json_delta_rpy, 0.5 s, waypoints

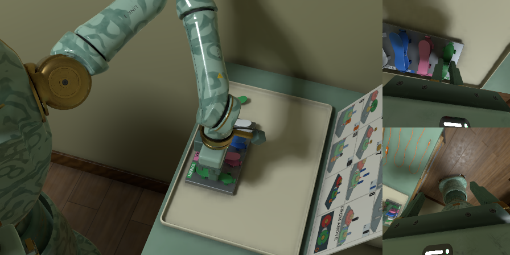R 449 17 277, 0 0 -100, 0 -100 0, 110. L 286 489 41, 0 0 -100, 70 -72 0, 16. Base. Camera 881 111 1096, -54 29 -79, 48 88 0

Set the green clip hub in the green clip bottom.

{"left": {"position": {"x": 0.2, "y": -0.8, "z": -0.4}, "grip": 0.29}}
